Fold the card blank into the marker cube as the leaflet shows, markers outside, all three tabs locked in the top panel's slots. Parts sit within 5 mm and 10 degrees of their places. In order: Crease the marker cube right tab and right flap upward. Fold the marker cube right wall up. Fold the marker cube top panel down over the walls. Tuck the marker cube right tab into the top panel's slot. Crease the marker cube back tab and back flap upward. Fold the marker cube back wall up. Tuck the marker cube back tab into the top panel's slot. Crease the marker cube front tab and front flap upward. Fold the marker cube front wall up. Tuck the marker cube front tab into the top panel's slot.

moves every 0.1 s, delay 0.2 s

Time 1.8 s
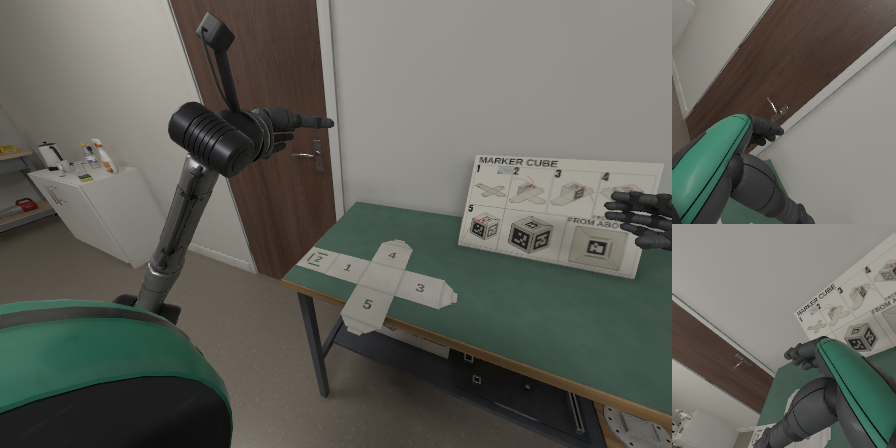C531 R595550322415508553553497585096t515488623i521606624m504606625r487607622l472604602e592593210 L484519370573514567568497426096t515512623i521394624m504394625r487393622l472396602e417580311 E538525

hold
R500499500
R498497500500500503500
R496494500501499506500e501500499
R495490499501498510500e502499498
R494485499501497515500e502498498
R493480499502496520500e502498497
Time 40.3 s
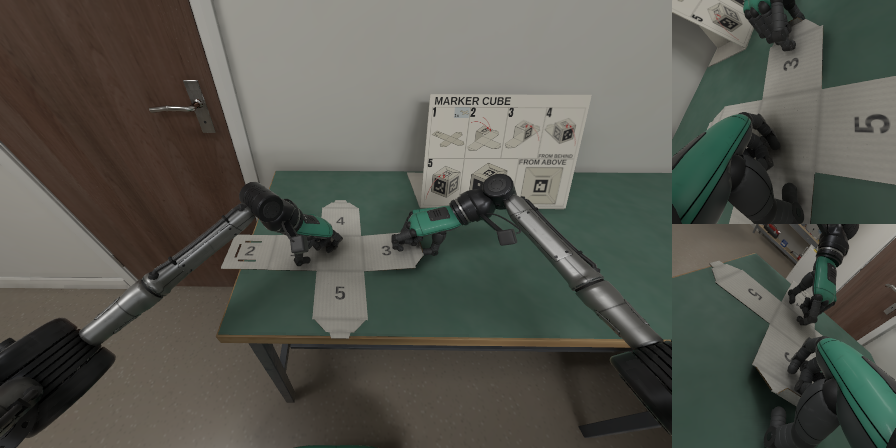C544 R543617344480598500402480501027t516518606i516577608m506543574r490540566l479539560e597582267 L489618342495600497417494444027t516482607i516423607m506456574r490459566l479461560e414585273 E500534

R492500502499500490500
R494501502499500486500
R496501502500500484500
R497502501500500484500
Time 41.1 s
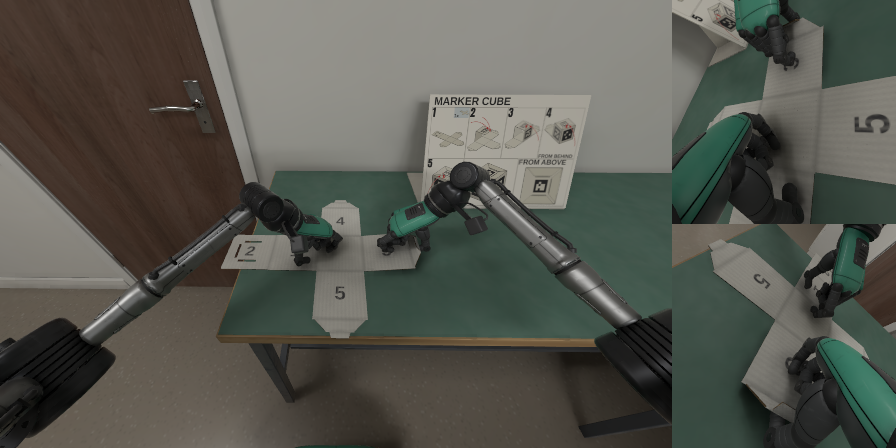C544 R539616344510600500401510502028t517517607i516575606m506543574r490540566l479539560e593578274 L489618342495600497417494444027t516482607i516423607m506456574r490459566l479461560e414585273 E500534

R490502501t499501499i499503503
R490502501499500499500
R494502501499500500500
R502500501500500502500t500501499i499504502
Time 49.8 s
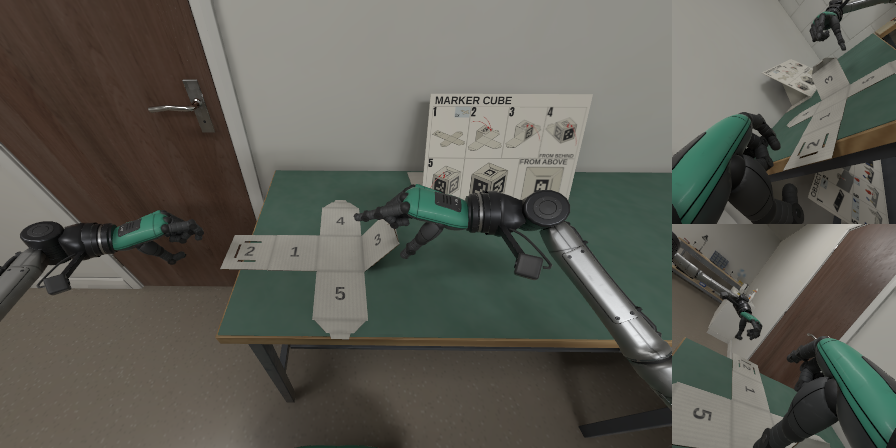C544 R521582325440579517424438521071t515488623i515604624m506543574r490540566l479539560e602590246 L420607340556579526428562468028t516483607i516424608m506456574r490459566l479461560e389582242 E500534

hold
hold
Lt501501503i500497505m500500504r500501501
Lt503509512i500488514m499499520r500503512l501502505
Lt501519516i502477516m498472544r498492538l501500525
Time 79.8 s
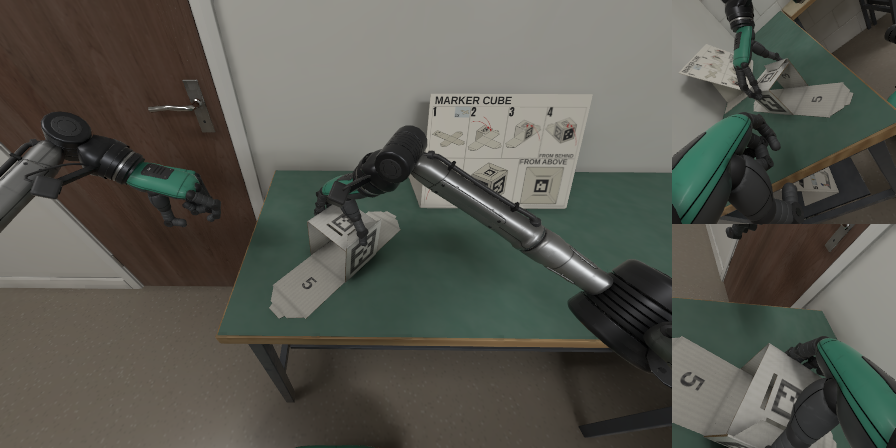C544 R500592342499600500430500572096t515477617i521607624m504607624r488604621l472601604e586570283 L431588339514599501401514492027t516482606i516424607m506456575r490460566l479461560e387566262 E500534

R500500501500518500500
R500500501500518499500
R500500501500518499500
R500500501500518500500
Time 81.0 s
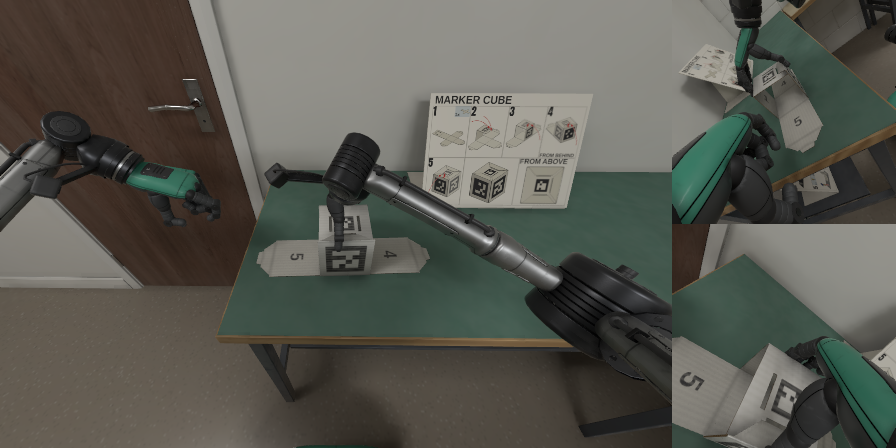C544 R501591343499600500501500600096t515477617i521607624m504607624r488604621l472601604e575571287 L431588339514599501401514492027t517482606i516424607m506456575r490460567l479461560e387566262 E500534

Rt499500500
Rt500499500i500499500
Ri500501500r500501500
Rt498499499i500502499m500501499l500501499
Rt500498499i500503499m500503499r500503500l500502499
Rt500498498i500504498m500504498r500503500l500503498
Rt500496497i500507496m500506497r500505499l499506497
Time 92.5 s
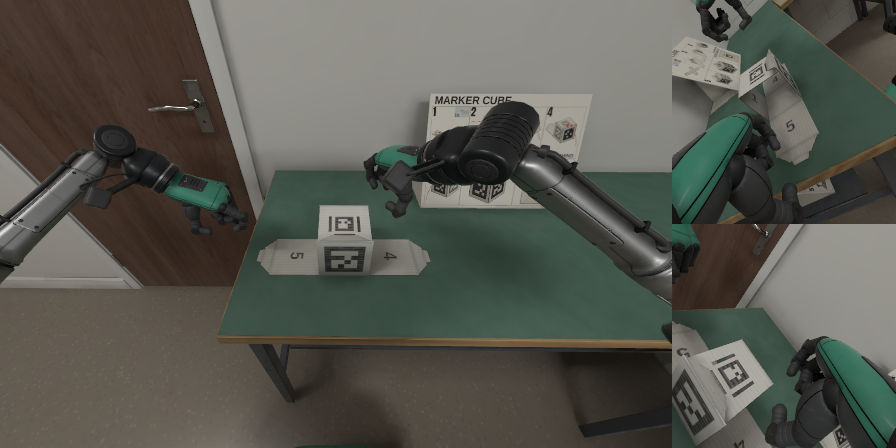C544 R521572339489597522452475584023t516520607i517573606m506543573r490540565l479539559e604567271 L442595339507600500400507494027t517482606i516424607m506456575r490460567l479461560e391569265 E500534

R516503495507484503500 L512507500500501502500
R513504495507484503500 L511507500500501502500
R510506495507484504500 L511506500500501502500
R507508495508484505500 L511506500
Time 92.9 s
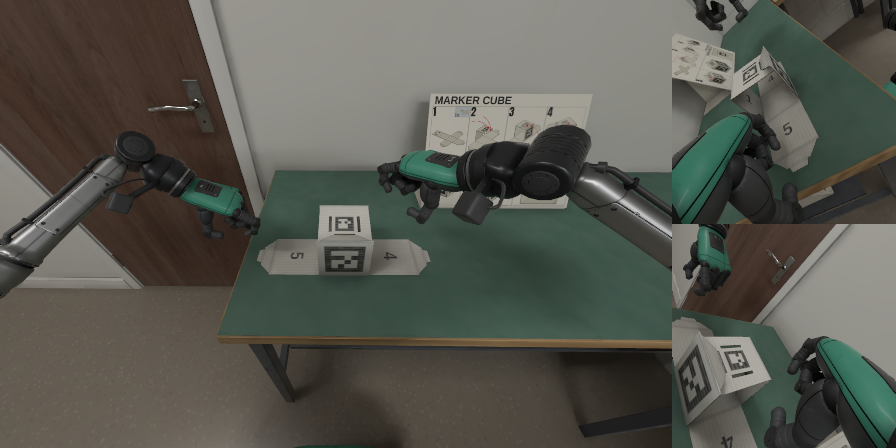C544 R528574336480594529434465567027t516518606i516576607m506543574r490540566l478539559e615565258 L447598339505600500400505496027t517482606i516424607m506456575r490460567l479461560e393570266 E500534

R505508496508485505500 L512507500500501502500
R503509497508485506500 L512507499
R500511497508485506500 L511506500501501502500
R498512497508485506500 L511507500
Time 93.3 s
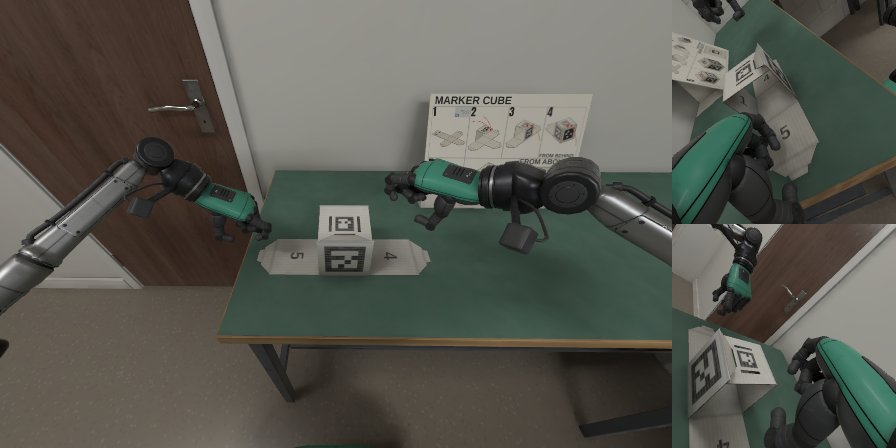C544 R530576335466588533424454546027t516517606i516576607m506543574r490540566l478539559e620562249 L452601339502600500400502497027t517482606i516424607m506456575r490460567l479461560e395571268 E500534

R496512497507485507500 L512507500500501502500
R494513497507485507500 L511507499
R494513497508485507500 L511507500500501502500
R493513497508485507500 L512507499500501502500e504500504
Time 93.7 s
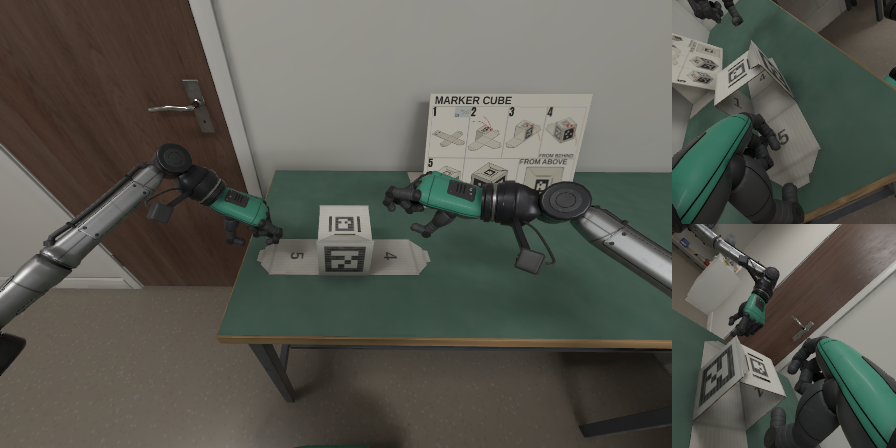C544 R528581333450580534422442523027t516517606i516576607m506543574r490540566l478539559e619568246 L457604339499600500400499499027t517482606i516424607m506456575r490460567l479461560e397573269 E500534

R493513497508485507500 L512507500500500502500
R493513497508485507500 L511507500500500502500
R494513497508486507500 L511506500500501502500
R494512497507487507500 L510506500
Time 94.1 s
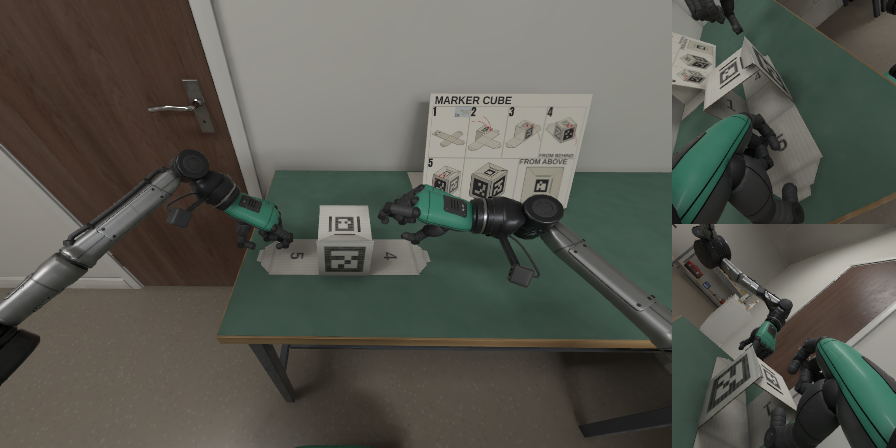C544 R525586332435570530426432498027t516517606i516576607m506543574r490540566l478539559e611580247 L462608339496600500400496499027t517482606i516424607m506456575r490460567l479461560e399573271 E500534

R494511498506488506500e484510511 L509505500500501501500
R495508498505490504500 L507504499500501501500
R496505499504493503500 L505503499
R498503499 L503502499500500501500
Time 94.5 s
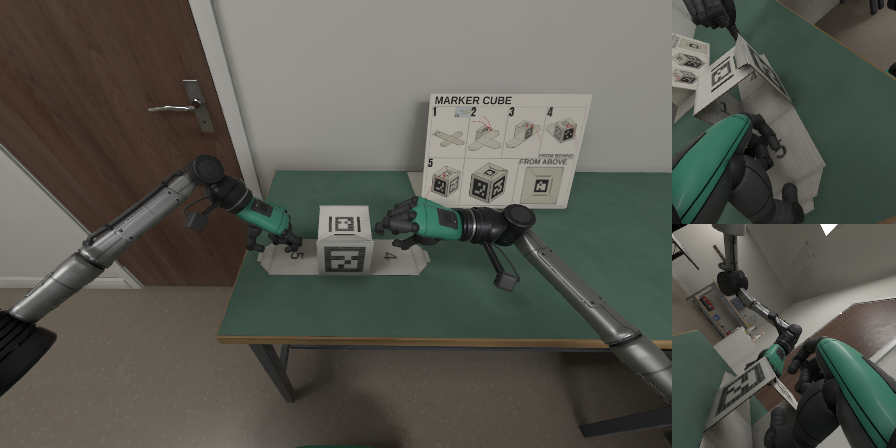C544 R522591331424560524436427478027t516517606i516576607m506543574r490540566l478539559e603588250 L466610339494600500400494501027t517482606i516424607m506456575r490460567l479461560e402574273 E500534

L501500500
hold
hold
R493501501
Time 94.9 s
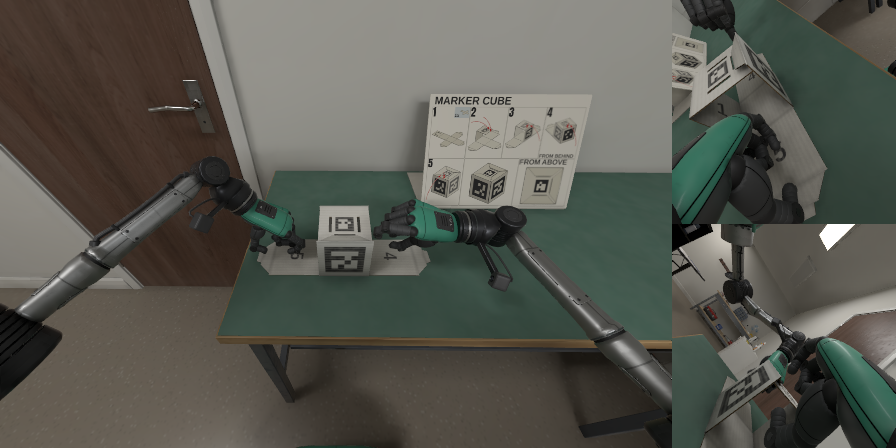C544 R521592331421558522438426474027t516517606i516576607m506543574r490540566l478539559e600589252 L467611339493600500400493501027t517482606i516424607m506456575r490460567l479461560e403575273 E500534

R486502501
R480502501
R477501500
R480500500
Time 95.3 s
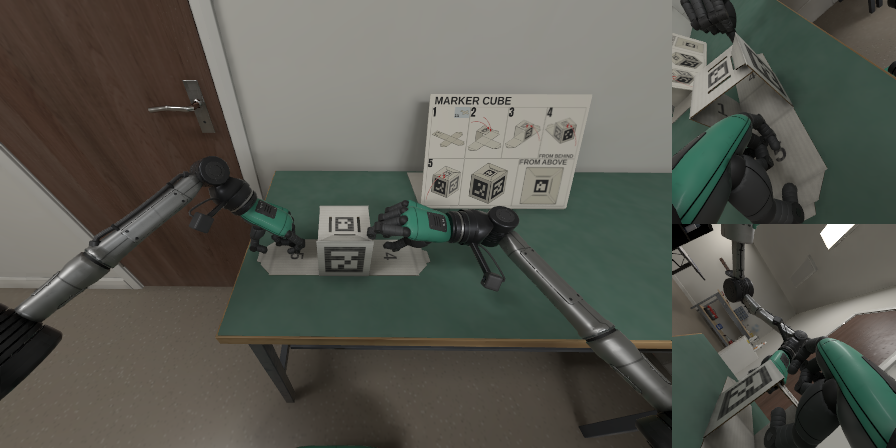C544 R517592331421558522438426474027t516517606i516576607m506543574r490540566l478539559e599590253 L467611339493600500400493501027t517482606i516424607m506456575r490460567l479461560e403575273 E500534

R485499500
R493500500500500500500
R498500499
hold
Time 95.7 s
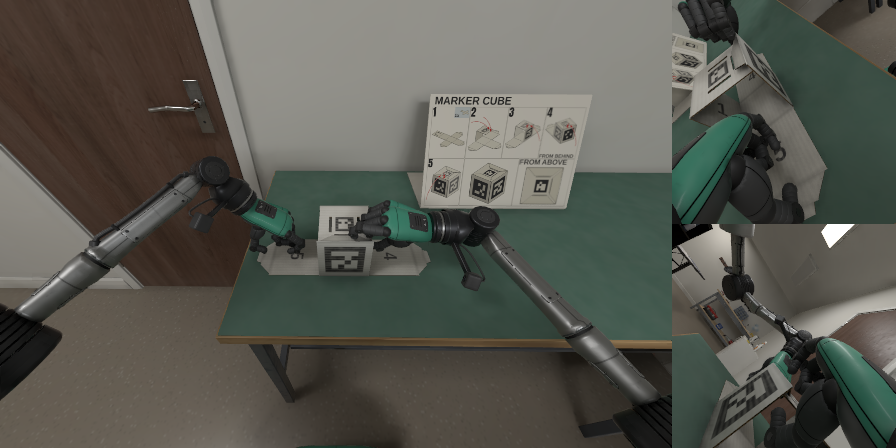C544 R510593331421558522438426474027t516517606i516576607m506543574r490540566l478539559e596591255 L467611339493600500400493501027t517482606i516424607m506456575r490460567l479461560e403575273 E500534

hold
Rt500503500i500498500
Rt500505500i500495500
hold
Rt501503500i501495500
Ri501495500
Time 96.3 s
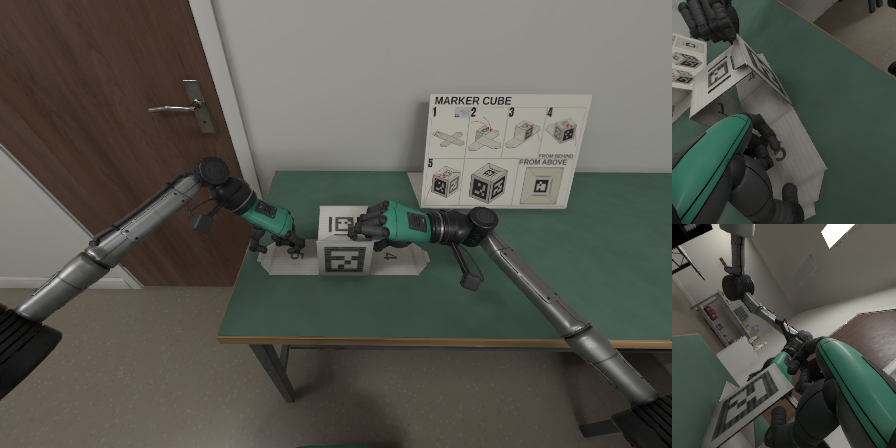C544 R510593331421558522438426474024t516520606i516574607m506543574r490540566l478539559e595591255 L467611339493600500400493501027t517482606i516424607m506456575r490460567l479461560e403575273 E500534

Rt500501500
Rt500502500i500496501
Rt500504500i499501500
Rt501504500i500501500
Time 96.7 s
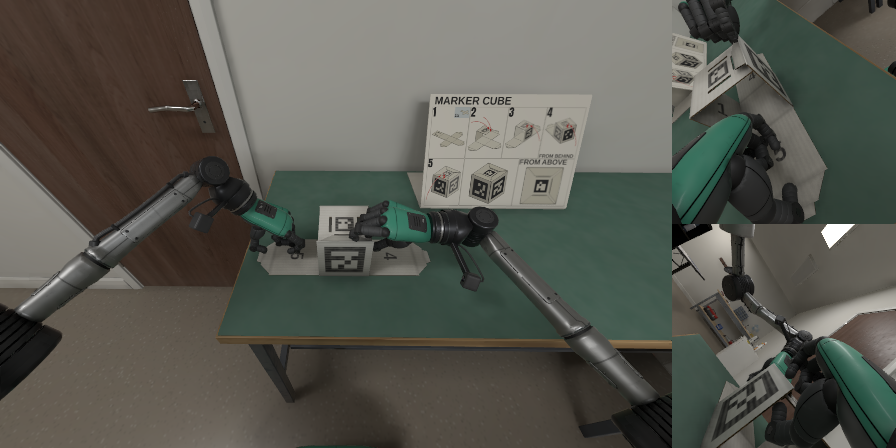C544 R510593331421558522438426474018t517523606i517569607m506543574r490540566l478539559e595591255 L467611339493600500400493501027t517482606i516424607m506456575r490460567l479461560e403575273 E500534

Rt501504500
Rt501503500 L500500500
Rt500503500
hold
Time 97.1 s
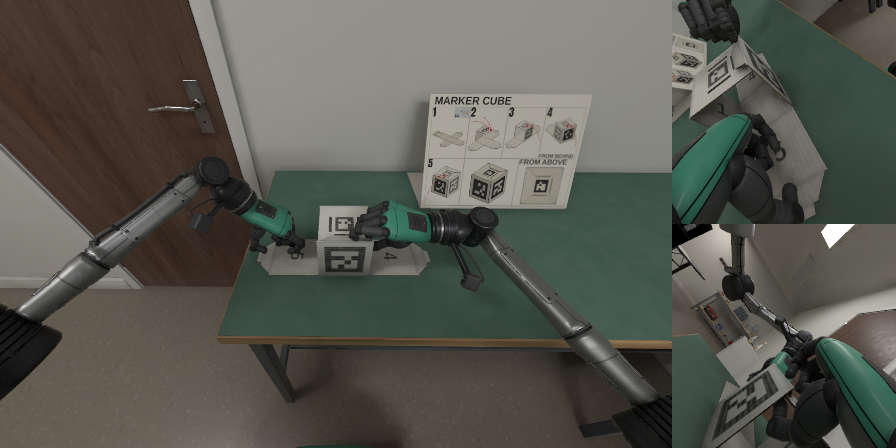C544 R510593331421558522438426474014t517528607i517569608m506543574r490540566l478539559e595591255 L467611339493600500400493501027t517482606i516424607m506456575r490460567l479461560e403575273 E500534

Rt500502500
Rt500502500
hold
Rt500502500
Rt500498499i500499499
Rt500500499i500496499m500500499r500500499l501500499
Rm500500497r500500497l501500497
hold
Rm500500497r500500497
R500500500m500500497r500500497l500500498
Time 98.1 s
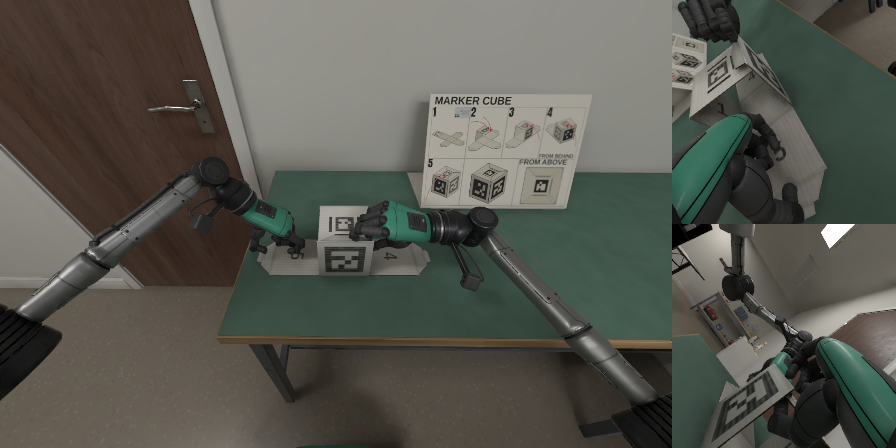C544 R510593331421558522438426474011t517530606i517568607m506543573r490540565l479539558e595591255 L467611339493600500400493501027t517482606i516424607m506456575r490460567l479461560e403575273 E500534

R500499500m500500497
Rm500500497r500501498l500501498
R500499500t500502499
R500498500r500501499
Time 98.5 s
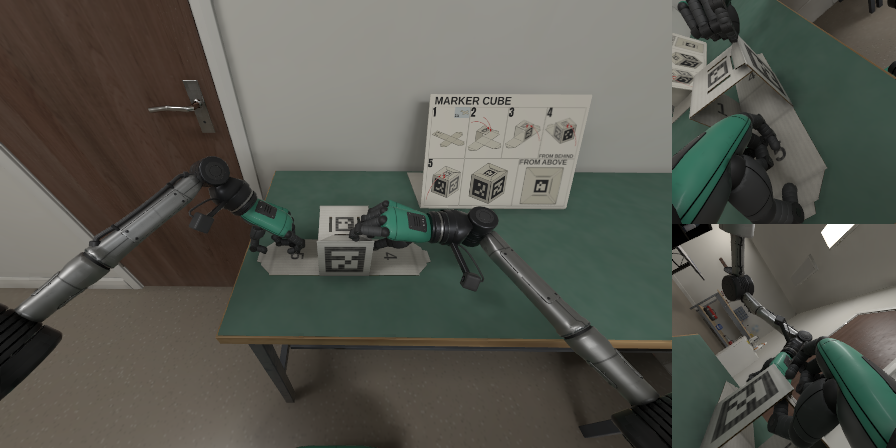C544 R510592331421558522438426474011t517530606i517568607m506544569r490540561l479539555e595591255 L467611339493600500400493501027t517482606i516424607m506456575r490460567l479461560e403575273 E500534

hold
hold
R500499500
hold
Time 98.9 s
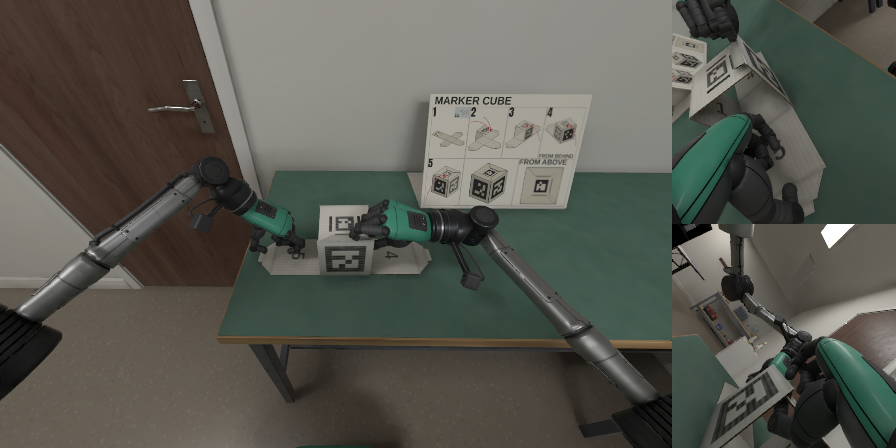C544 R510592331421558522438426474010t517530606i517567607m506544567r490541560l479540554e595591255 L467611339493600500400493501027t517482606i516424607m506456575r490460567l479461560e403575273 E500534

hold
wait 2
Rt501504499i501496499r500501499
Rt501505498i501495498m500501498r500501498l500501498
Rt501506498m500500497r500501497
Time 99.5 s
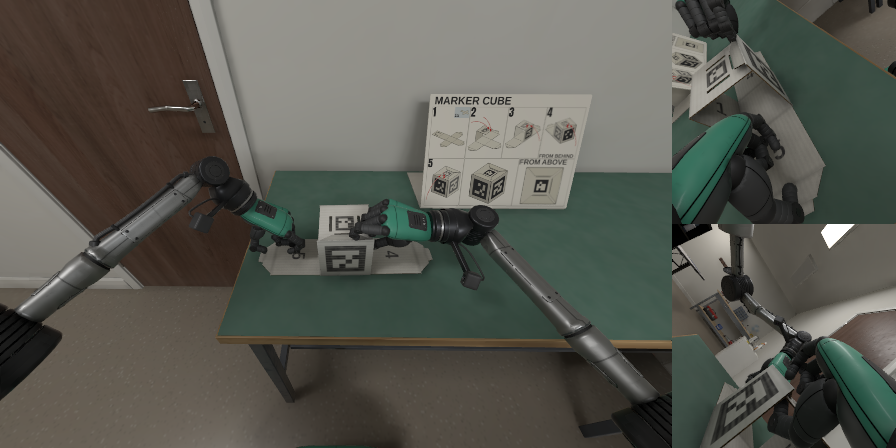C544 R510592331421558522438426474010t517530606i517567607m506544567r490541560l479540554e595591255 L467611339493600500400493501027t517482606i516424607m506456575r490460567l479461560e403575273 E500534

Rt500505498i500495498m500500497l500501498
Ri500496499m500501498r499501498
Rl500500499
Rt500504499i500496500m500501499
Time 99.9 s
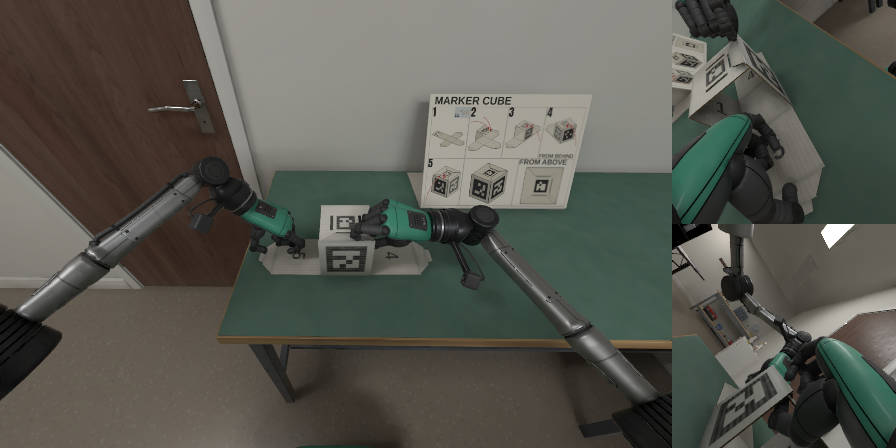C544 R510592331421558522438426474006t518533605i518564606m506544564r490542557l478541552e595591255 L467611339493600500400493501027t517482606i516424607m506456575r490460567l479461560e403575273 E500534

hold
Rt501505499i501495499
Rt501506498i501494498
Rt501507497i501493497
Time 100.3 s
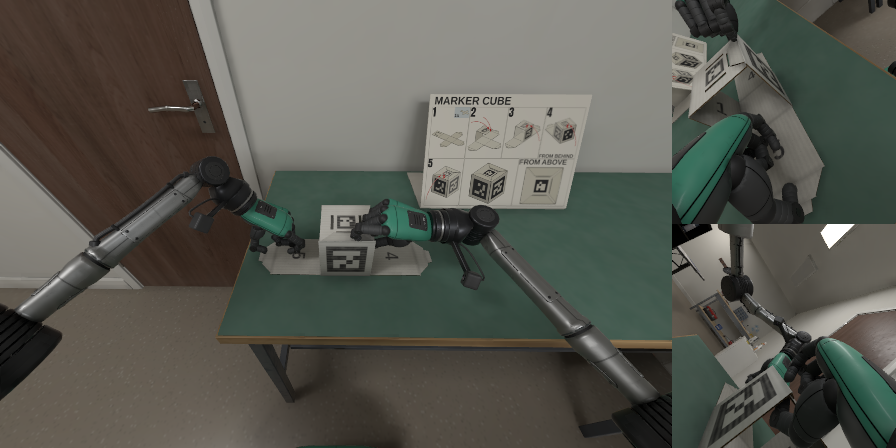C544 R510592331421558522438426474005t518534605i518563606m506545563r490543556l478542551e595591255 L467611339493600500400493501027t517482606i516424607m506456575r490460567l479461560e403575273 E500534

Ri501492497
Rt501507496i501491496
Rt501506497i501493497
Rt500502499i500497499
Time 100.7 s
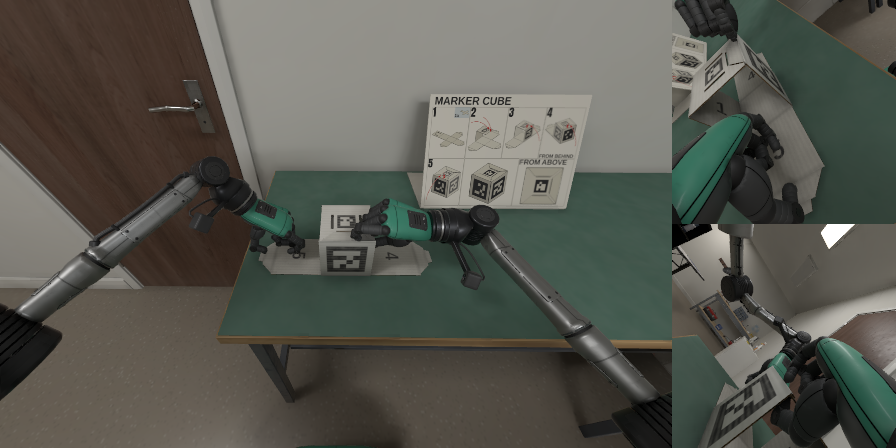C544 R510592331421558521438426474002t518537605i518562606m506545563r490543556l478542551e595591255 L467611339493600500400493501027t517482606i516424607m506456575r490460567l479461560e403575274 E500534

Rt500499500i500501500
Rt500498500
Rt500498500i500502500
Rt500497502i499503500
Rt500494501i499506501m500500501r500500501l500500501
Rt499487502i498511501m500499505r500499502
Rt498486500i499510501m500500506r500498506l501498505
Rm500500506r500499505l501499503
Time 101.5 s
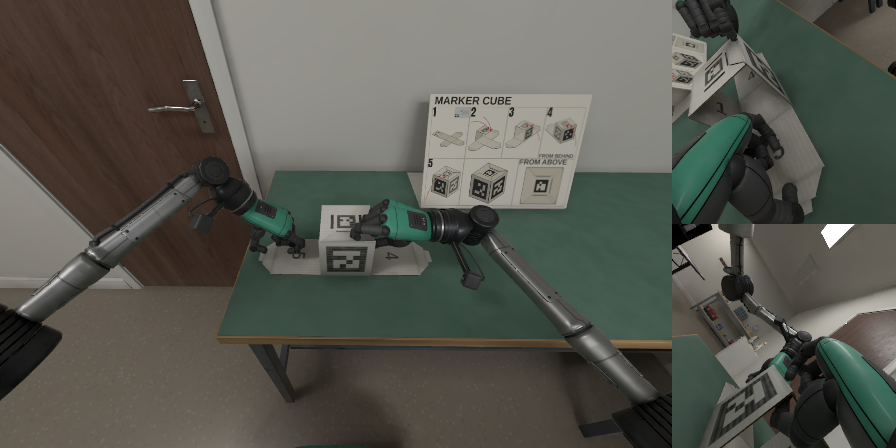C544 R510592331421558522438426474008t517533606i518566606m506545563r490543557l478542551e595591255 L467611339493600500400493501027t517482606i516424607m506456575r490460567l479461560e403575273 E500534

Rt499494499m500500506r500499503l501497504
Rt501497500m500499505r500500502l501498503
Rr500500502l501499503
R504500500t500499500r500500502
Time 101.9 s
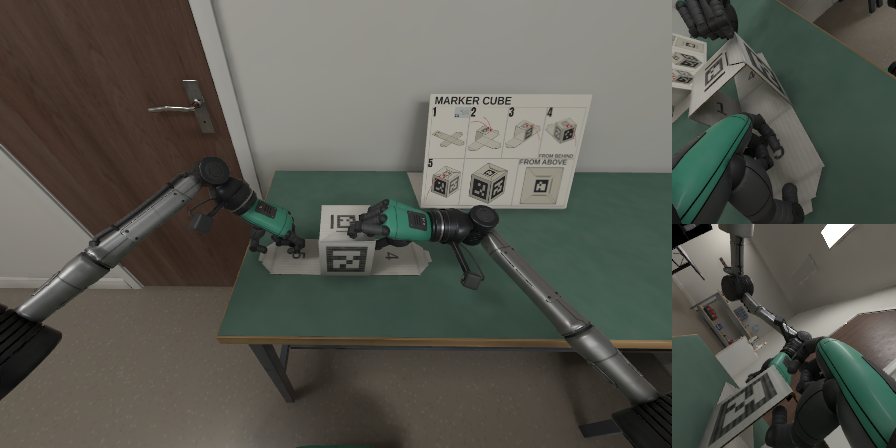C544 R510592331421558522438426474026t515520606i516576607m506545570r490541562l478540555e595591255 L467611339493600500400493501027t517482606i516424607m506456575r490460567l479461560e403575273 E500534

R509500500m500500501r500500502
R519499499l500500501e510495496
R528499499e514493494
R533499500r500499501e513493493
